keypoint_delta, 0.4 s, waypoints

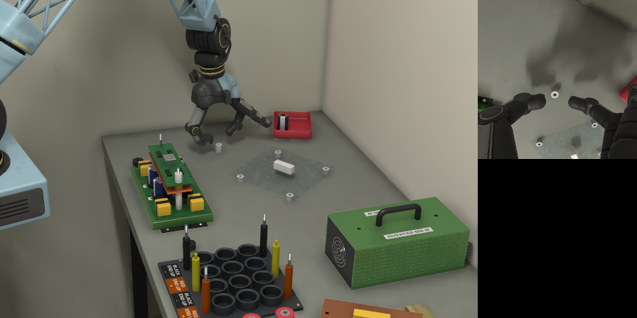R -31 885 1769, 10 99 6, 83 -12 54, 37, tips 0 -32 158, 30 125 157, 0 29 160, -30 122 159. Base. Camera 922, 1 47 88, 100 -2 0

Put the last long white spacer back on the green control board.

R499509499504499503497500498t500504500i500500500m500497500r500503497 B500500500
